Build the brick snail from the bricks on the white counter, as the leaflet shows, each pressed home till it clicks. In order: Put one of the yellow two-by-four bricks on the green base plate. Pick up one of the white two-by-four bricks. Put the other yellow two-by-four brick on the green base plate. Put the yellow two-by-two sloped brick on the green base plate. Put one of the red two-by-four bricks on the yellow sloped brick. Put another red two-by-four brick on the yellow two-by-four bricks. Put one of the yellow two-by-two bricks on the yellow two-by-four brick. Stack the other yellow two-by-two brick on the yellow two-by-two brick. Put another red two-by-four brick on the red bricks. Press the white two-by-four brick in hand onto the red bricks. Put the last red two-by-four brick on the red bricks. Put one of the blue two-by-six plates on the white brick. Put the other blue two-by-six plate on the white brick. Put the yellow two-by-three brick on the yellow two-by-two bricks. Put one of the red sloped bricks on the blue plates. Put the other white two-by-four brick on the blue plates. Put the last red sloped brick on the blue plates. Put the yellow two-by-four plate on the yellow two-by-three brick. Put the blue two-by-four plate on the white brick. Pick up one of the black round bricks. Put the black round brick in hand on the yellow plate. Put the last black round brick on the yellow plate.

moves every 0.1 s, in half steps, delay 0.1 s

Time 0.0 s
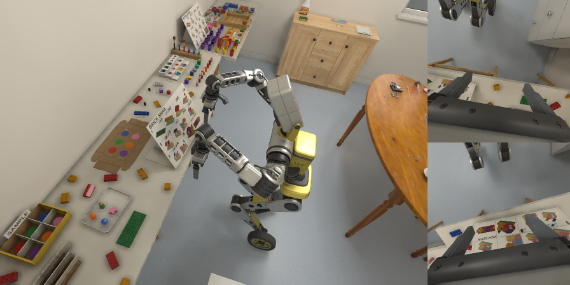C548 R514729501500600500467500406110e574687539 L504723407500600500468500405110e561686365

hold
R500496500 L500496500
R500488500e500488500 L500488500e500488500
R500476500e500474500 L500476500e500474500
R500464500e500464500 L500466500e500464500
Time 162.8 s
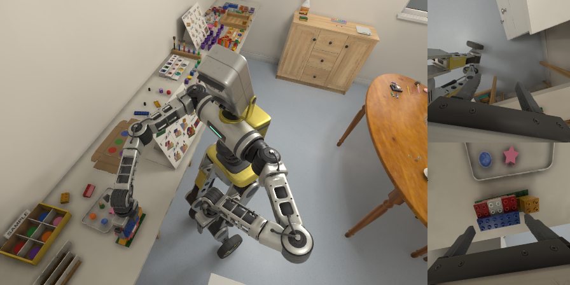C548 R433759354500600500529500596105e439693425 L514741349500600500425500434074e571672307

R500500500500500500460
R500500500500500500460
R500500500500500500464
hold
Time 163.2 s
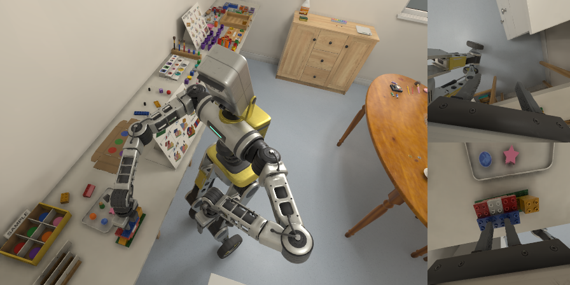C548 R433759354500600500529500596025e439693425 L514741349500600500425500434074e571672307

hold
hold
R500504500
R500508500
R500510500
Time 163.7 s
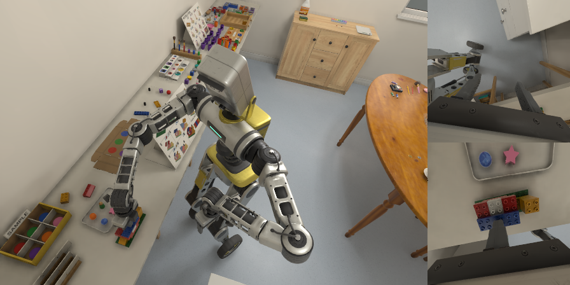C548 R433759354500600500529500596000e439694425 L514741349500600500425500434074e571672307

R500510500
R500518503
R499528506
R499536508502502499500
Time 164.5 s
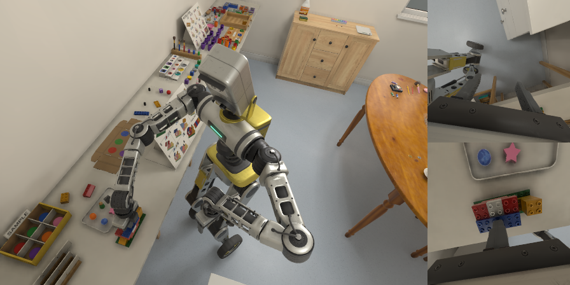C548 R433762354500600500529500596000e440695425 L515741349500600500425500434074e571671307

R499538511503500498500
R498524507
R500506503502500499500
R500492500
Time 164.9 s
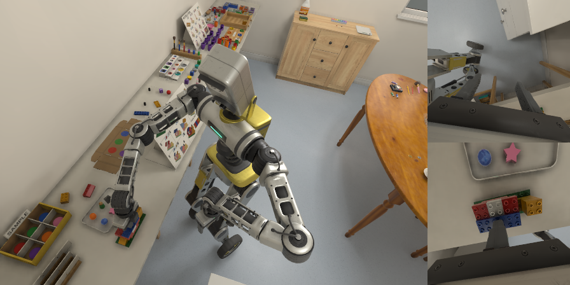C548 R433762354500600500529500596000e439695425 L515742349500600500425500434074e571672307

R500480500
R502478499
hold
hold
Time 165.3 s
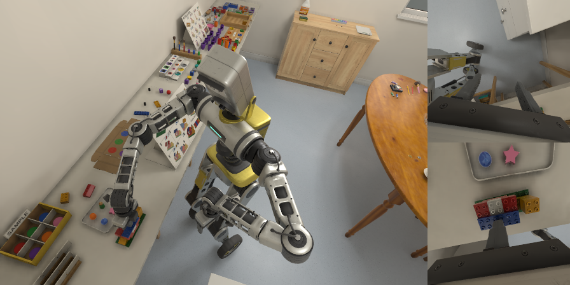C548 R433759354500600500529500596000e439693426 L515741349500600500425500434074e571672307

hold
R496498518500500500540
R491496540500502500540
R482494570500506500540
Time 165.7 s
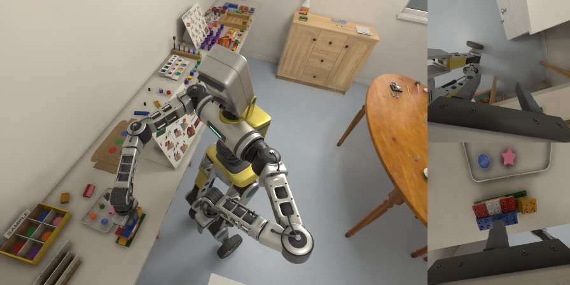C548 R433758357500600500529500596012e437693427 L515741349500600500425500434074e571672307

R473494595500508500540
R466494611500514500540
R462494619502520499540
R463496624502524499530
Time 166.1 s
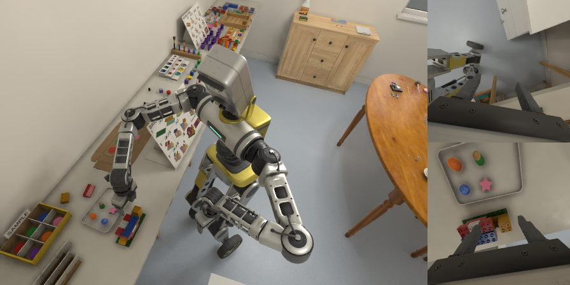C548 R426757378499600499537501593094e427693446 L514741349500600500425500434074e572672307

R464498625502526499500
R464498625502526499500
R464498625502526499500
R468500624502526499500
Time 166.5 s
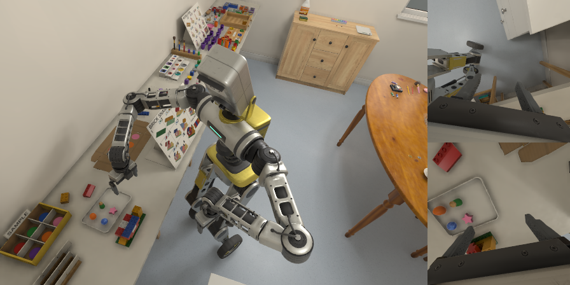C548 R418756405500600500554500584110e423692473 L514741349500600500425500434074e572672307

R471500625500526500500
R472500626500526500500
R474500625502524499500
R477502625502524499500
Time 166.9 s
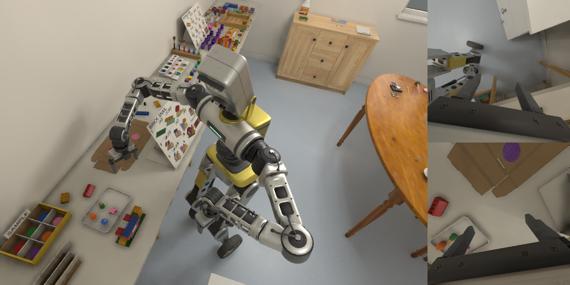C548 R412756432500600500569500572110e428688498 L514741349500600500425500434074e572672307

R480502626500526500500
R482502629500526500500
R484502628500524500500
R485502626502524499500
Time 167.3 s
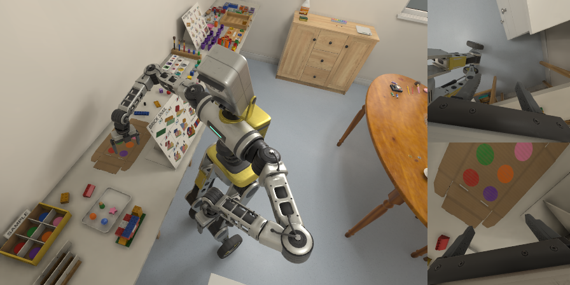C548 R408756460500600500582500557110e439681519 L514741349500600500425500434074e572672307

R485504626502526499500
R488504627500526500500
R492504629500524500500e555472541
R495506629501524502500e549478530
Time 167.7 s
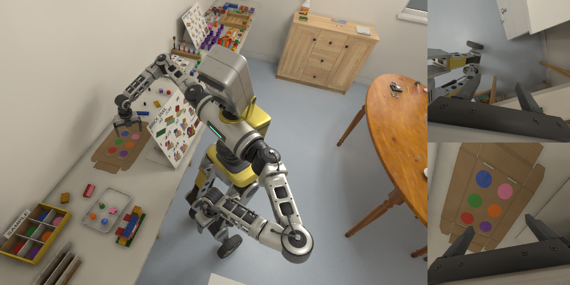C548 R405757488500600500591500541110e452672531 L514741349500600500425500434074e571672307

R494508627501526502500
R498510629502526499500
R499512628502524499500
R501514627500524500500
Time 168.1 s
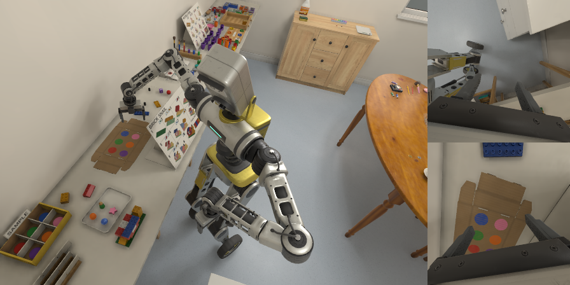C548 R404759516500600500597500523110e462667536 L514741349500600500425500434074e571671307

R504518627500524500500
R506526623501520502500
R507534609501514502500e494518499
R505538580500508500500
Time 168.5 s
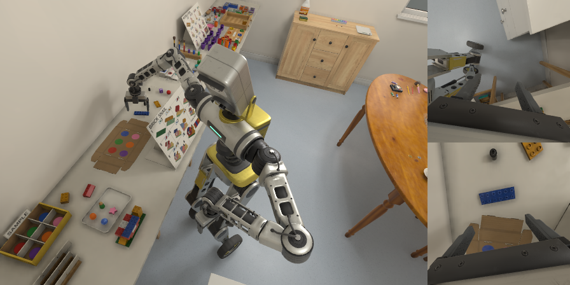C548 R405764543500600500600500507110e464666537 L514741349500600500425500434074e571671307

R503540549
R502530522503500500500
R501518507503500500500
R501508502
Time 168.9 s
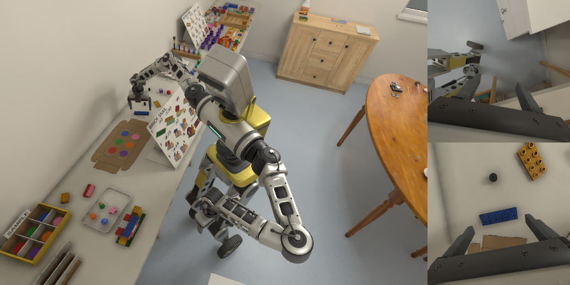C548 R406771552500600500600500505110e461671536 L514741349500600500425500434074e571671307

hold
hold
hold
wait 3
R499514498
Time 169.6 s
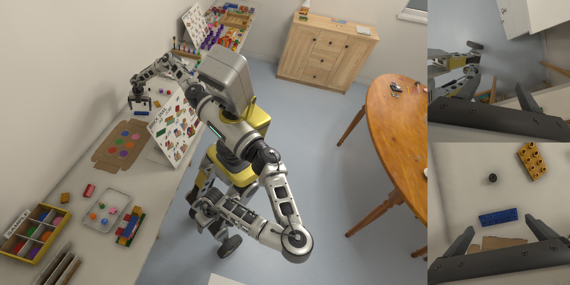C548 R406771552500600500600500505110e460671535 L514741349500600500425500434074e571671307

R500528497
R500536497
R500534500
R500524500
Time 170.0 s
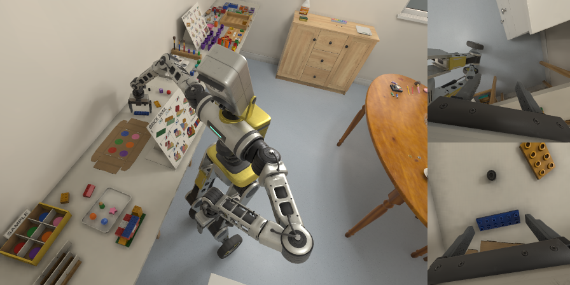C548 R406777552500600500600500505110e457673534 L514741349500600500425500434074e571671307

R500514500
hold
hold
hold
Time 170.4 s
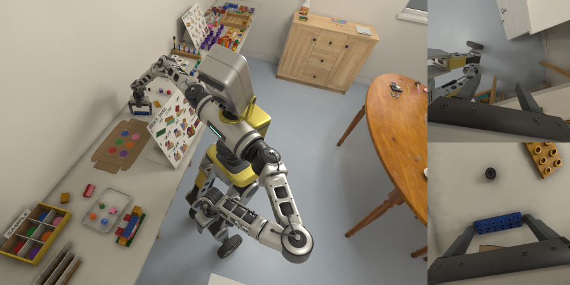C548 R406780552500600500600500505110e454675532 L514741349500600500425500434074e571671307

R500500500500500500460
R500500500500500500460
R500500500500500500460
R500500500500500500490
R500500500500500500490
R500500500500500500490
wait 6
R499482498
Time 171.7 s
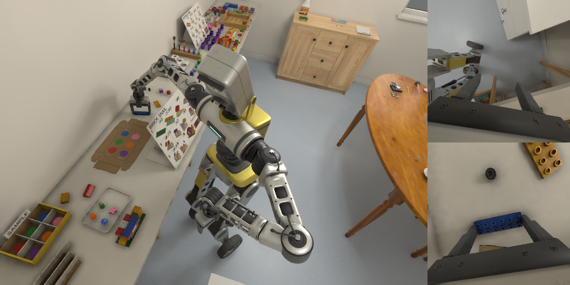C548 R406780552500600500600500505095e454675532 L514741349500600500425500434074e571671307

R498464491
R498446468499498498500
R493438439499494498500
R490442413500488500500e530478515
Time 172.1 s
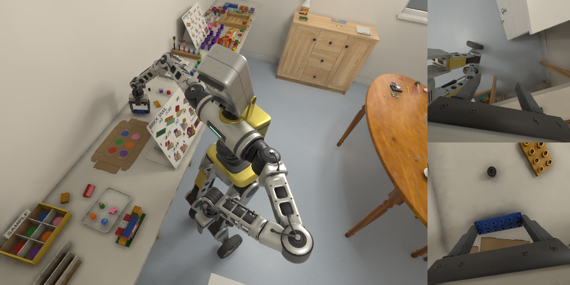C548 R406773549500600500600500505095e459671535 L514741349500600500425500434074e571671307

R490454393500482500500e519486508
R489464383500478500500e504498502
R493474381500476500500e488502494
R494480377498476501500e480506491
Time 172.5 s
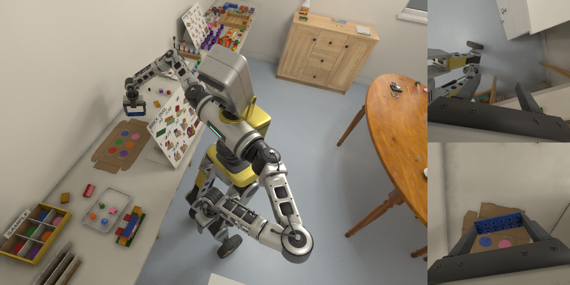C548 R404762527500600501598500517095e463668537 L515741349500600500425500434074e571672307

R499486376499476498500
R499488376499476498500
R500490378499476498500
R503492378498476501500
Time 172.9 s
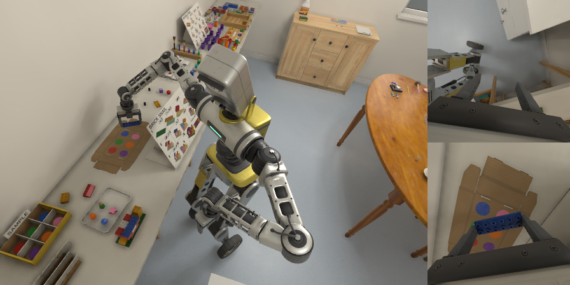C548 R403758500500600501594500535095e457670534 L514741349500600500425500434074e571671307

R504494377498474501500
R504494377500474500500
R506494375499476498500
R510496377499476498500
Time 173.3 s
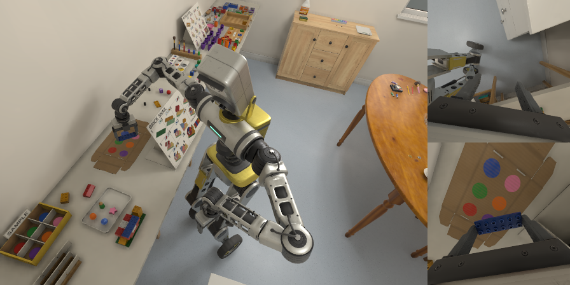C548 R403757474500600501585500552095e446676526 L515741349500600500425500434074e571671307

R511498379500476500500
R513498378498476501500e445524424
R513498378498476501500e449522416
R514498379500476500500
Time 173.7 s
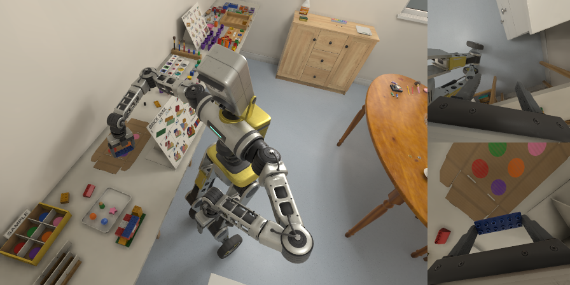C548 R406756447500600500574500567095e434683511 L514741349500600500425500434074e571672307

R518500378500476500500
R520500380498476501500
R521500379498476501500
R524500379500476500500
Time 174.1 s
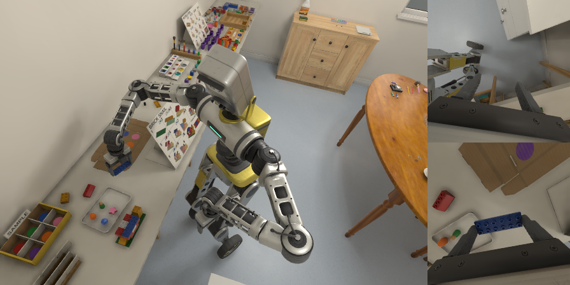C548 R410756420500600500561500579095e425688490 L514741349500600500425500434074e571671307

R524500379500476500500
R525500381498476501500e499504383
R528502381498476501500
R531502381498478501500
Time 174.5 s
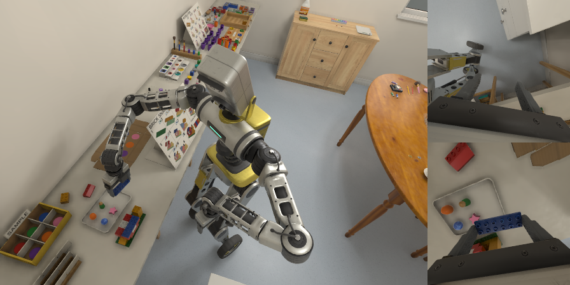C548 R415756394500600501546500589095e423691465 L514741349500600500425500434074e571672307

R534504381498480501500
R533504387498484501500
R532508398498488501500
R523512423
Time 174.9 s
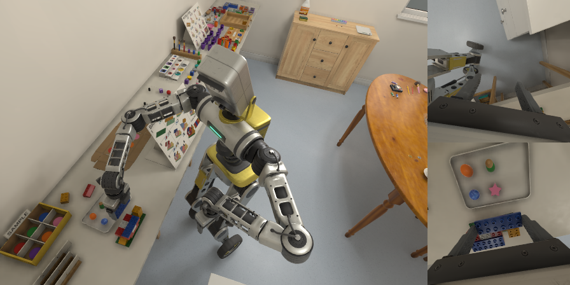C548 R422757368499600501532500595095e430692439 L514741349500600500425500434074e571672307

R517516451
R508516478499500498500
R501512494
R497506500
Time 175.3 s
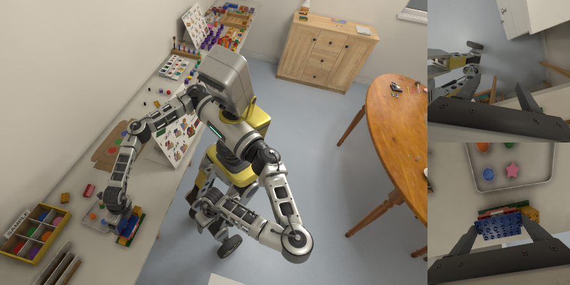C548 R426760356499600500529500596095e437693427 L514741349500600500425500434074e571672307

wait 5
R500500500
hold
hold
R502506499
R503514500
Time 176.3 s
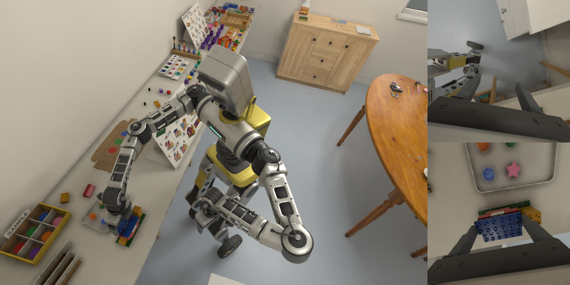C548 R426760356500600500529500596095e438693427 L514741349500600500425500434074e571672307

R503516500
R500512500
R500508500
hold
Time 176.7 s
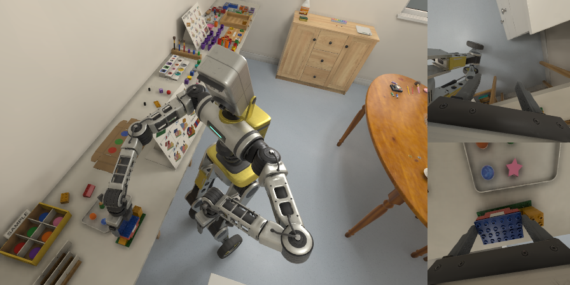C548 R426763356500600500529500596095e438695426 L514741349500600500425500434074e571672307

hold
hold
hold
R500500500
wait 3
R500500500500500500512
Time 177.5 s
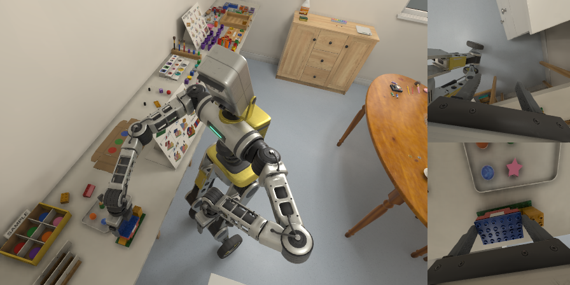C548 R426763356500600500529500596095e438695426 L514741349500600500425500434074e571672307

hold
hold
hold
R500494500
R500480500
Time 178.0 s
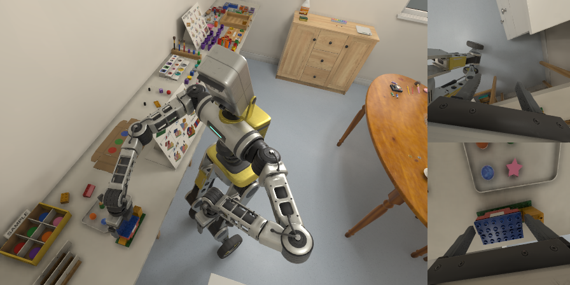C548 R426763356500600500529500596107e438695426 L514741349500600500425500434074e571672307

R500472500
R500482500
hold
hold
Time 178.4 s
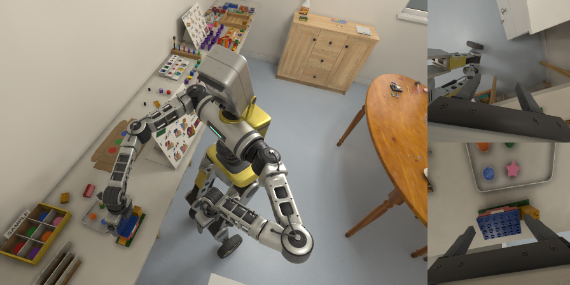C548 R426759356500600500529500596107e437693427 L514741349500600500425500434074e571672307

R500500500500500500460
R500500500500500500460
R500500500500500500460
R500500500500500500460
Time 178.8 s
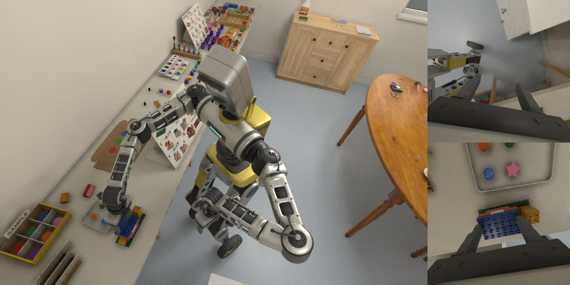C548 R426759356500600500529500596065e437693427 L514741349500600500425500434074e571672307

R500500500500500500460
R500500500500500500464
hold
hold
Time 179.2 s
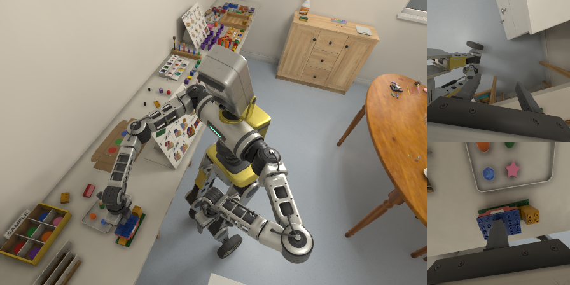C548 R426759356500600500529500596000e437693427 L514741349500600500425500434074e571672307

R500502500
R500506500
R500508500
R500508500
R500512500
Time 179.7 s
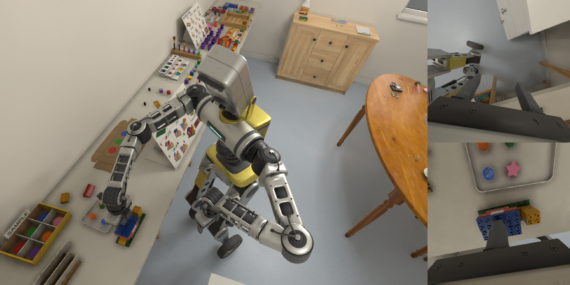C548 R426760356500600500529500596000e437693427 L514741349500600500425500434074e571672307

R501524504502500499500
R502532506
R503540508503500498500
R505544509
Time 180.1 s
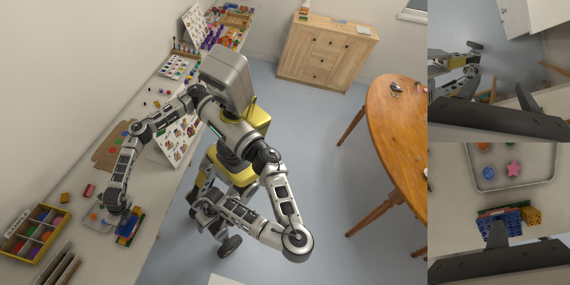C548 R426761356500600499529501596000e438694426 L515741349500600500425500434074e571671307

R505540509504500499500
hold
hold
R503534508503500498500
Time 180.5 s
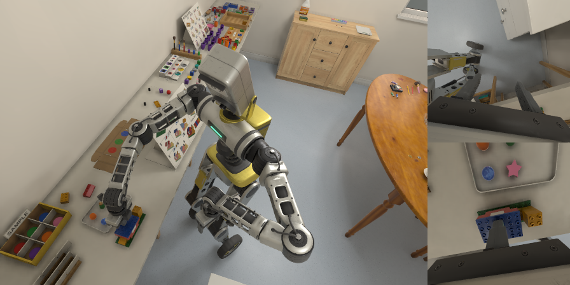C548 R426762356499600500529500596000e438694426 L515741349500600500425500434074e571672307

R501516504502500499500
R500498500
R500486500
R500478500
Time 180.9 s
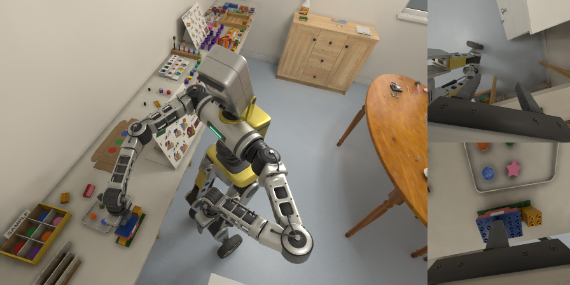C548 R426761356500600501529500596000e438694426 L514742349500600500425500434074e571672307

R500484500
hold
hold
R500484503
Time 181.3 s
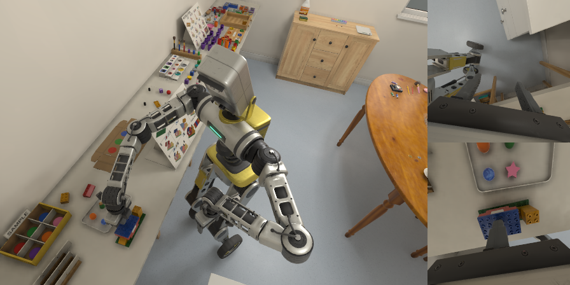C548 R426758356500600500529500596000e437692427 L514741349500600500425500434074e572672307

R499466508
R496442521
R495426535
R490432561
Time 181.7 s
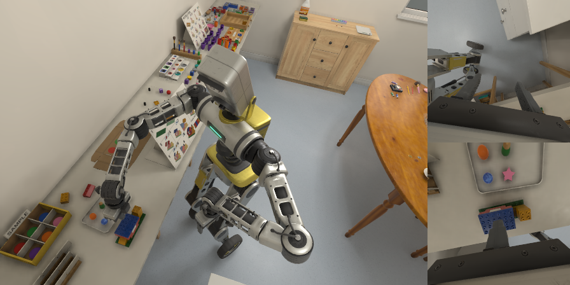C548 R425749359500600500529500596000e434689430 L514741349500600500425500434074e572672307

R488452581
R485476594
R486496592
R490512571
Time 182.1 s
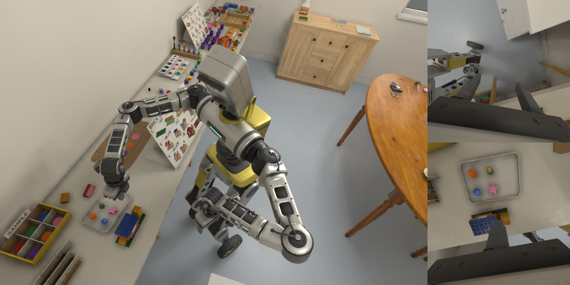C548 R423740377499600500529500596000e425684447 L514741349500600500425500434074e572672307

R494518543
R498512520
hold
hold
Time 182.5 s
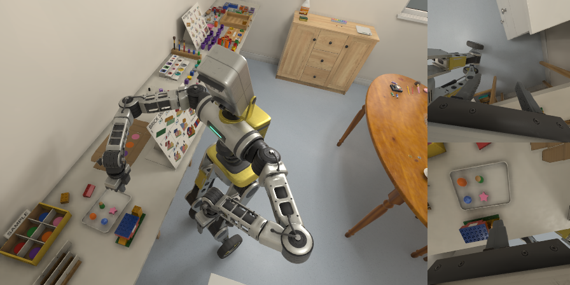C548 R421742385500600500529500596000e423686457 L514741349500600500425500434074e572672307

hold
B496500503
B483500510
B467499519
B456499525
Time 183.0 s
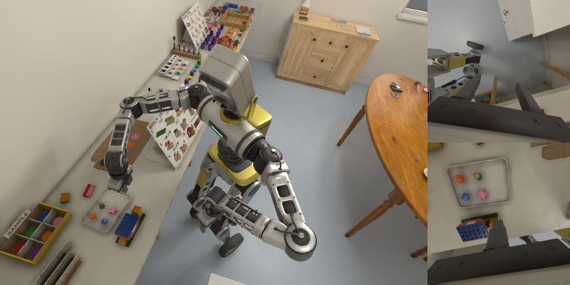C548 R425743385500600501527499596000e425686457 L519742351501600501426501433074e575672309

B454499527
B461499523
B476500514
B495500507
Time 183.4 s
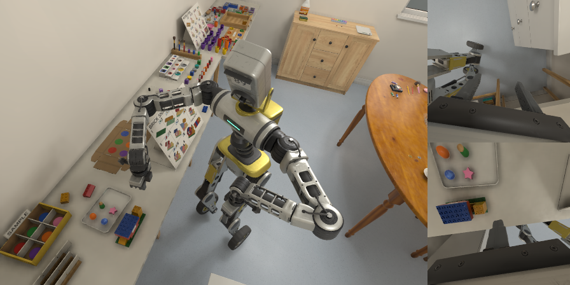C548 R444742389500600500520500598000e438686460 L540741362500600500431500427074e599672324

B509500512
B520500526
B527501541
R502500496 B534502553
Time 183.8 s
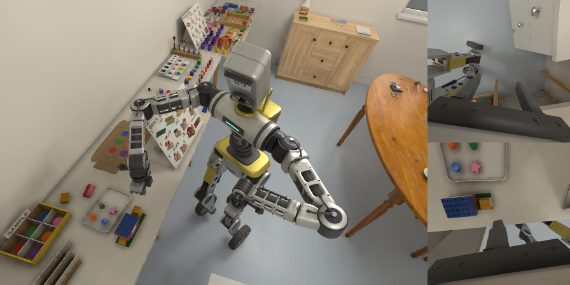C548 R444742380500600500515500599000e436686454 L541741358500600500435500424074e603672325

L501502497 B539502563
B543503569
L502500499 B545503572
B545503571
